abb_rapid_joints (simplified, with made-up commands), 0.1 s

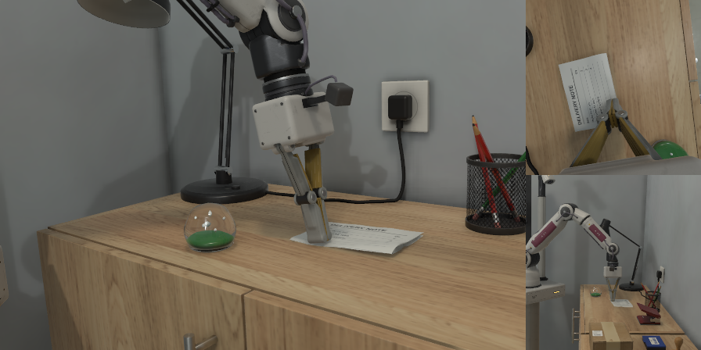R joints -22 37 95 -16 44 75, 567 167 879, 16 -14 -98, -66 -75 0, 0. Camera 453 -524 1090, 6 98 -19, 100 -7 -5
MoveAbsJ [-22.3,37.2,94.8,-16.0,43.7,74.9], v10, fine, tool0;
g_MoveTo 0.0;

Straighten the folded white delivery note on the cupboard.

MoveAbsJ [-22.3,33.4,95.0,-15.0,47.2,73.6], v200, fine, tool0;
g_MoveTo 40.0;
